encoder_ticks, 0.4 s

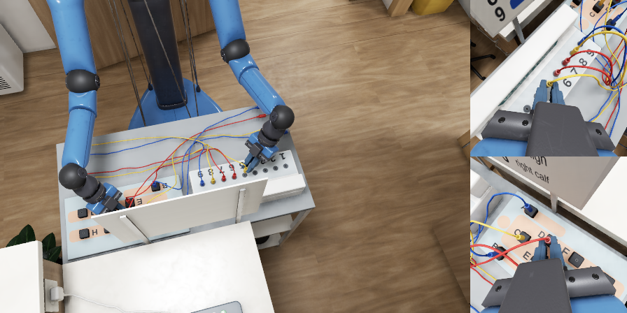R joints 9 32 64 29 -75 -57, 708 -212 88, 41 41 -82, 71 -71 0, 11. L joints 13 25 79 33 -92 -68, 638 216 110, 29 -50 -82, -86 -51 0, 11. Torso joints 720. Base. Camera 1074 27 1248, -39 12 -91, 24 97 3
2153,2414,2772,2377,1190,1403,11,2194,2335,2945,2429,1007,1279,11,720,0,0,2048

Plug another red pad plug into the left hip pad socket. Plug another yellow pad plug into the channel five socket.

2152,2413,2769,2376,1194,1401,0,2192,2340,2934,2425,1005,1274,0,720,0,0,2048
